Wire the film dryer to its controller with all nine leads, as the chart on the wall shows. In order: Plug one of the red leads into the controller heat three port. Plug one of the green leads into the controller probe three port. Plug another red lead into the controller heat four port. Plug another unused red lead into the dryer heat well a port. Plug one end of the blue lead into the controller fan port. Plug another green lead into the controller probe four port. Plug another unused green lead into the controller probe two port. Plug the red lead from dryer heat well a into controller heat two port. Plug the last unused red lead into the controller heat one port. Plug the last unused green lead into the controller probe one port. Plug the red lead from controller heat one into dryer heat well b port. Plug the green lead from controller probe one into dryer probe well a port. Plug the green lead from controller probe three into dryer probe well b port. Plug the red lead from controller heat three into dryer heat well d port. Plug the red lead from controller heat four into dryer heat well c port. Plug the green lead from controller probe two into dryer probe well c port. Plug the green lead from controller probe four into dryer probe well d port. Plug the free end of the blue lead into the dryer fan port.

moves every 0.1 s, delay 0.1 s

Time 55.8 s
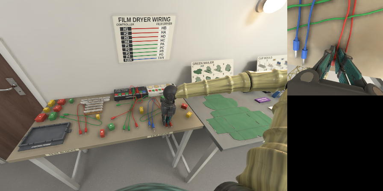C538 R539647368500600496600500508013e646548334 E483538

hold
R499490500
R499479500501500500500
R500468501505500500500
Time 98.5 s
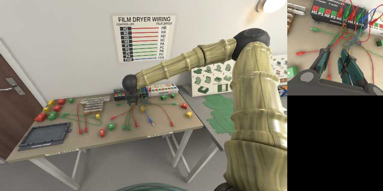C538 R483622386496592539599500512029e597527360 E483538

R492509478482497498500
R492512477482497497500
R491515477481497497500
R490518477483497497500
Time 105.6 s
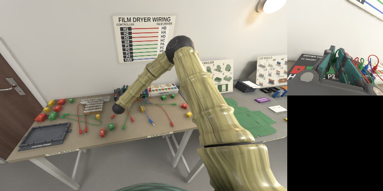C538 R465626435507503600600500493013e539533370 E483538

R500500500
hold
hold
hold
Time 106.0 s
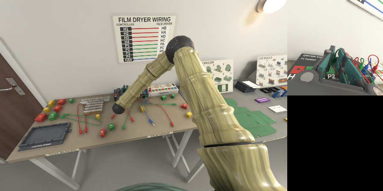C538 R465626435507503600600500493013e539533370 E483538

hold
hold
hold
hold
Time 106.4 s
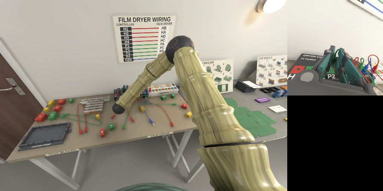C538 R465626435507503600600500493013e539533370 E483538

R500503500
R501506499
R501506499
R500506500
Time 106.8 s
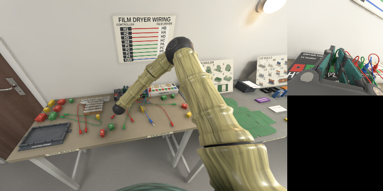C538 R466628435507503600600500493013e539534371 E483538

R499507500
R500508500
R500510500
R500511500
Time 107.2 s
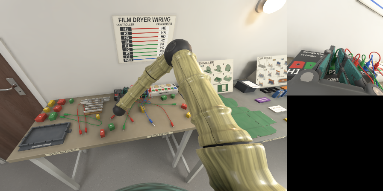C538 R466631435507502600600500493013e538537372 E483538

R500511500
R500512500
R500509500
R500508500
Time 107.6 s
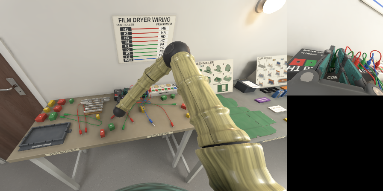C538 R465633435507501600600500493013e537539373 E483538

R500504500
R500499500
hold
R500499500
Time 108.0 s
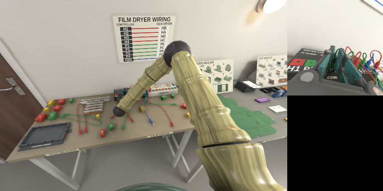C538 R466632435507502600600500493013e538538372 E483538

hold
hold
R500499500500500500510
R500499500500500500505
hold
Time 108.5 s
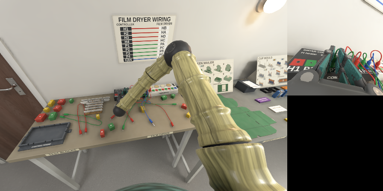C538 R466632435507503600600500493014e538538372 E483538

hold
R499497496
R499492489
R498483481e500485495
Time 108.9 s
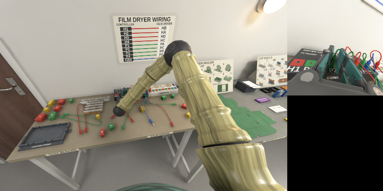C538 R466631434507503600600500493018e539537371 E483538

R498474475e502477492
R499470468497500500500e508471490
R503473459492499500500e518469489
R511479459487499500500e530470489
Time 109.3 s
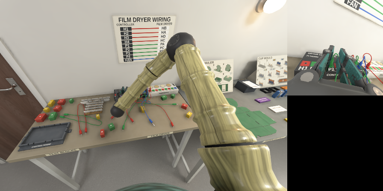C538 R465622424507505600600500493018e540529369 E483538

R520488466483498501500e543475489
R527496474481498501500e552480490
R530500478480498500500e555483489
R531501480480497500511e556485486
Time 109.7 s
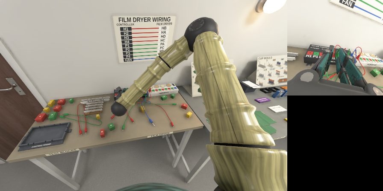C538 R473617409504527596600500496018e557518364 E483538

R531502481480497500500
R532502482480498500500
R533503483480498500500
R533504483480497500500
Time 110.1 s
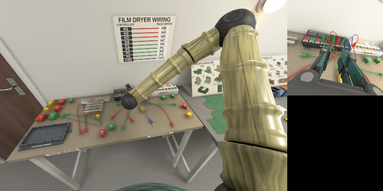C538 R488617400500557582600499501029e587512355 E483538

R533504484480497499500
R533504484480498499500
R533504485480498499500
R533504485480498499500
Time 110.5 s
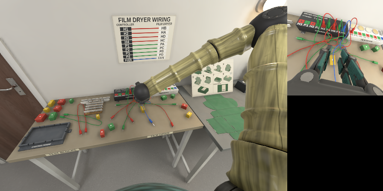C538 R500619393498575566600499505029e603511348 E483538

R534505485480498499500
R533505485480497498500
R533506485480497498500
R533506485480498498500
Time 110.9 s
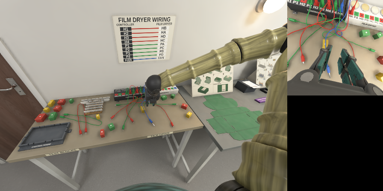C538 R515621386497591541600499509029e621514339 E483538

R533508485479498498500
R534510484480497497500
R538514483481497497500
R538519483484498497500e527526490
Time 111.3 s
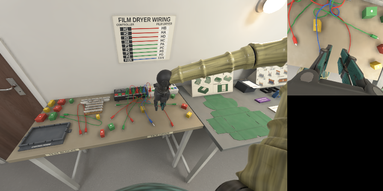C538 R531625378499600510599500514029e637524331 E483538

R533524485490499498500
R525524489495500499500
R517519492498500499500
R511513495
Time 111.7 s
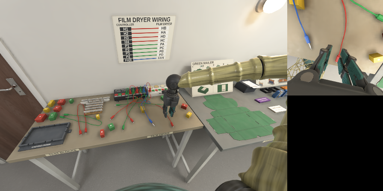C538 R544635373500600497599501515029e646533327 E483538

R506508497
R503504499
R501501499
hold
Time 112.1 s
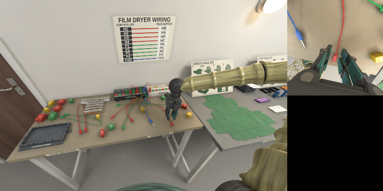C538 R547638372501600496599500515029e647535327 E483538

hold
hold
hold
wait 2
R501504499500500500489
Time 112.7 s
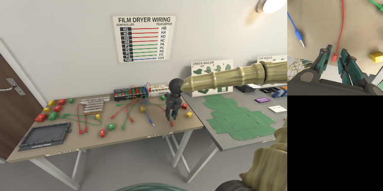C538 R547638371501600496599500515029e647535327 E483538

R503509497
R505513496500501500500
R505515495
R502514495
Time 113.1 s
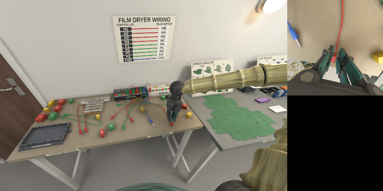C538 R548643370501600496599500514018e648536326 E483538

R501511496
R500508497
R500505498
hold
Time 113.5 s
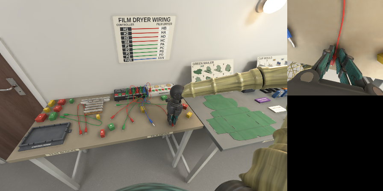C538 R549648369501600496599500514018e648538327 E483538

hold
R499500500500500500482
hold
hold
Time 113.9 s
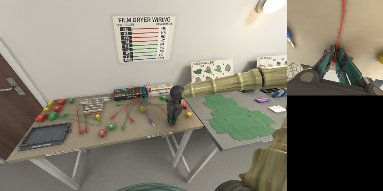C538 R549648369501600496599500514013e648538327 E483538

hold
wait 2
R500491500
R499481499
R498469499
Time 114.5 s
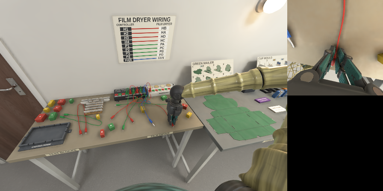C538 R549645369501600496599500514013e649538326 E483538

R495462499
R488456499500501500500e498485494
R480454498501501500500e490480499
R472457499504501500500
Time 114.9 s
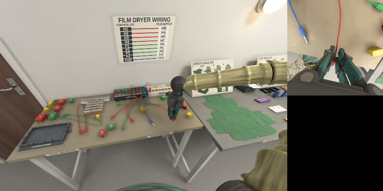C538 R546628369500600497599500513013e648531323 E483538

R465462501508501501500
R458470504514501502500
R454478506519502503500
R452484508522502503500
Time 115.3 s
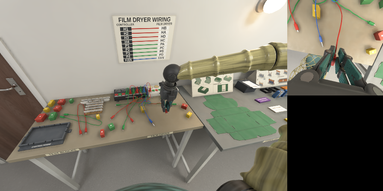C538 R532614370499600509599499512013e640520325 E483538

R450487511524502503500e455467516
R449492513525501503500e448470520
R450496514525501503500e441474524
R450499517525501503500e435481527
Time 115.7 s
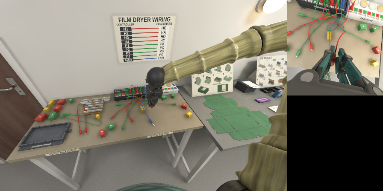C538 R508608375497588547600499508013e613502335 E483538

R451504519525501503500e430490531
R453509522526501503500e426500534
R456513525526501502500e423509536
R458516527526501502500
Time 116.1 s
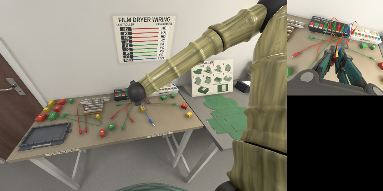C538 R488610384496565576600499506013e581500349 E483538

R460518530526501502500
R463517533526501502500
R466514537526501501500
R472509541524501501500e442528515
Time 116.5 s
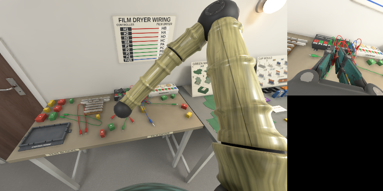C538 R473617396497537593600500504013e558509359 E483538

R478505545522500501500e456526511
R484505548517500501500e470524509
R488508548511500501500e482522509
R491511543e489519508
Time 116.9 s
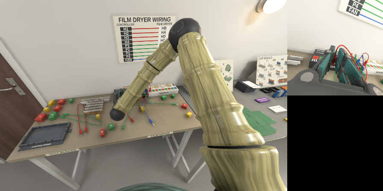C538 R463619415497507600600500502013e538520364 E483538

R493513535
R496513525
R498512518500500499500
R499508511
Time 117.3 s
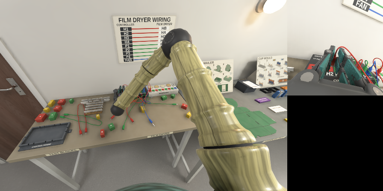C538 R459625431497503600600501503013e533529368 E483538

R500505506
hold
R501501501
hold
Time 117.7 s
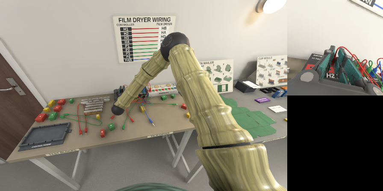C538 R459627434497503600600500503013e533530368 E483538

hold
hold
hold
hold
R500500500
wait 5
R500503499
R499507499
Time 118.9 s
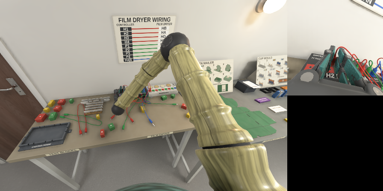C538 R459627434497503600600500503013e533531369 E483538

R499508499
R500506500
R500506500
R500508499
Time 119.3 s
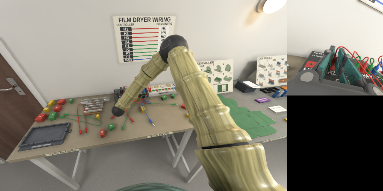C538 R459630434498503600600500502013e533533369 E483538

R500509499
R500510500
R500511500
R500511500e496504500
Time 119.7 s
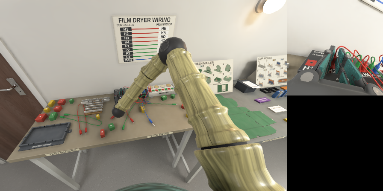C538 R459632434497501600600500503013e532535370 E483538

R500509500
R500508500
R500504500
R500499500
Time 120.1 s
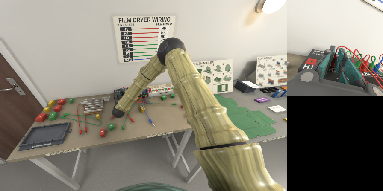C538 R458632434498501600600500502013e530535370 E483538

hold
R500498499
hold
hold
R500499499
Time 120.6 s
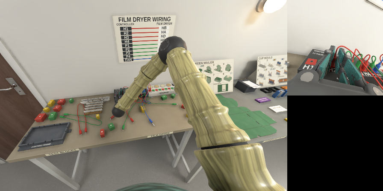C538 R459632434497503600600500503013e532534369 E483538

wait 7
R500499499500500500510
R500499499500500500505
hold
hold
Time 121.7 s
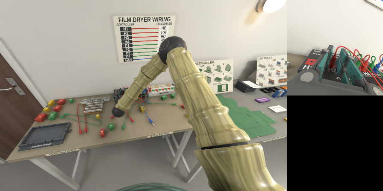C538 R459632434497503600600500503018e532534370 E483538

R500499499
R500495492
R501488485
R501478479
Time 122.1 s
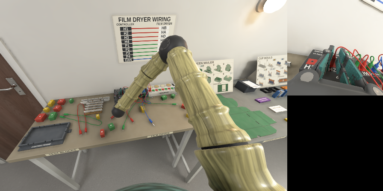C538 R459631431497503600600500503018e532533369 E483538

R501471474499500500500
R499472466494498500500e512468487
R497477461489496499500e517466486
R492485463486495499500e518471488
